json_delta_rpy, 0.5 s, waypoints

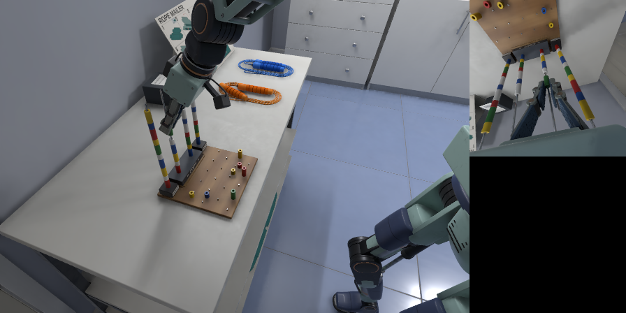R 700 -138 981, 48 -12 -87, 25 97 1, 12. Camera 482 362 1379, 9 -71 -70, -99 -11 -1

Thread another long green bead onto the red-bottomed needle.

{"arm": {"position": {"x": -0.7, "y": -0.4, "z": -14.1}, "rotation": {"roll": -0.4, "pitch": -0.1, "yaw": -0.7}, "grip": 0.17}}
